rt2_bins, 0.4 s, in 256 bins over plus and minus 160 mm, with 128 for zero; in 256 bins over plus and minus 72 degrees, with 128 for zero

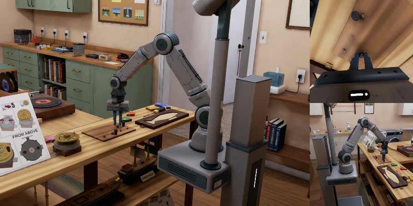R 531 156 36, 1 0 -100, 72 70 1, 16. Base. Camera -832 1265 658, 67 -68 -28, -70 -71 4

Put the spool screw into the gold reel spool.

0 128 128 128 128 128 128 241 128 128 128
